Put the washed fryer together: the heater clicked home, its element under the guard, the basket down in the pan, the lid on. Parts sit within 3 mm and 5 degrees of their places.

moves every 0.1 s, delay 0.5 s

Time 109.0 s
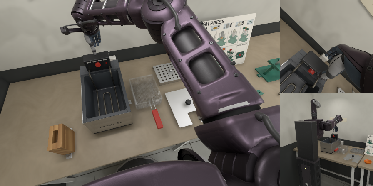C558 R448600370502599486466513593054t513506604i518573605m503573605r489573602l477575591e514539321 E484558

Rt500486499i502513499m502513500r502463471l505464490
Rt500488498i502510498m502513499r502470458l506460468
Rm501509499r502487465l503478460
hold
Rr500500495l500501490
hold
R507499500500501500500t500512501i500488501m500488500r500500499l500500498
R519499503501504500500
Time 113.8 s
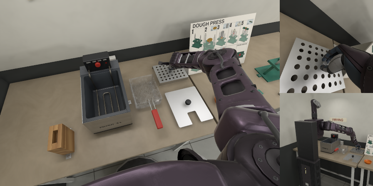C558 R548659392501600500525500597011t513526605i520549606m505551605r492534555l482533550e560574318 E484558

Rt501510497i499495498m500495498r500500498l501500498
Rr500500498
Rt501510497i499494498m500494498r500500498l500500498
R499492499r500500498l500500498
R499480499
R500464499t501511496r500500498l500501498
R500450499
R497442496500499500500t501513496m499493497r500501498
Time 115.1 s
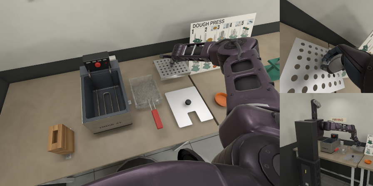C558 R548644392501600501525499597008t513528604i520549605m506550605r492534549l482534544e566565318 E484558

R465473458500481500500
R464475457500480500500
R463476457499480500500
R462477457499480500500
R462479458499479500500
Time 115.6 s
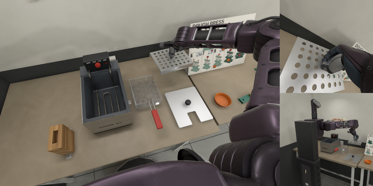C558 R540620382500600501510499600008t513528604i519548605m505549605r491535547l482535543e578548313 E484558

R461482461499479500500
R460486464499479501500e491490505
R459490466499479501500e487490508
R458493470500480500500
R458496473500480500500
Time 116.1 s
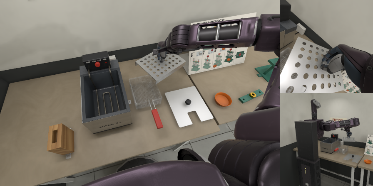C558 R522608361501600501476499597008t513528604i519548605m505549605r492536547l482535542e585542309 E484558

R457500476500480500500
R457503479500479500500
R456507481500479500500e468498516
R455509483499480501500e466498515
R455511485499480501500
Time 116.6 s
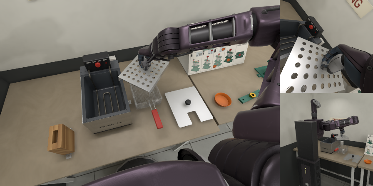C558 R503603345500600501444500583008t513528604i519548605m505549605r492536547l482535542e580538311 E484558

R455511486500480500500
R457510486501480500500
R458510486500481500500t500514495i499493498m500492496
R464509488500484501500
R472506491500488501500
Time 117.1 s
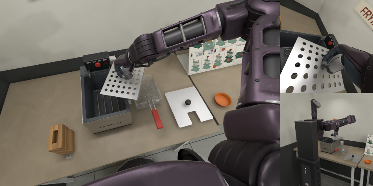C558 R481606335500600500419500558008t513528604i519548605m505549605r492536547l482535542e565537319 E484558

R483503494500493501500
R493500497500497500500
hold
hold
hold
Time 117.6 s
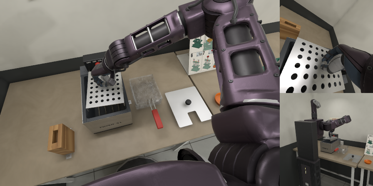C558 R462612329500600500405500530008t513528604i520548605m505549605r492536547l482535542e546538324 E484558

R499511498502498501500
R500524498504497502500
R500539499503498502500
R499546500
R499551500
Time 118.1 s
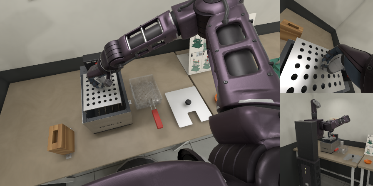C558 R459612329500600500403500526008t513528604i520548605m505549605r492536547l482535542e541538325 E484558

R499551501
R499545501
R499536500
R499523500
R499513499
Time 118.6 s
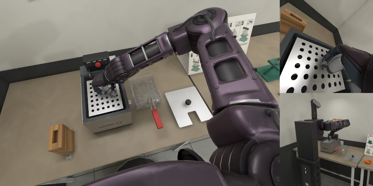C558 R459629329498600503403497523008t513528604i520548605m505549605r492536547l482535542e541551325 E484558

R499505499
hold
hold
Rt500511497i499495498m499493497
Rt500504499i500498499m500498499
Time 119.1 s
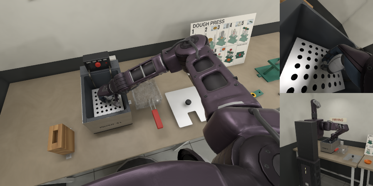C558 R459647330498600503403497523008t513528604i520548605m505549605r492536547l482535542e539567324 E484558

Rt500499500i500501500m500501500
R500500499t500497500i500503500m501503500
Rt500495500i500505500m500505500
Rt500494500i500508500m500506500r500499501l500499503
Rt500497500i500506500r500499505l500499502
Ri500503500m500502500r500499504l501498505
Rr500499506l500499502
Rl501498503
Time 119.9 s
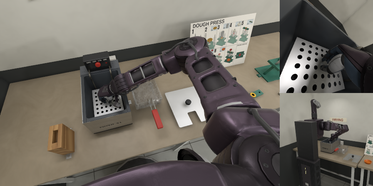C558 R459648330497600503403497523013t513526605i520551605m506552605r492536547l482535542e538568323 E484558

Rr500500504
Rl501499502
Rl500500501
hold
R499493498l500501501
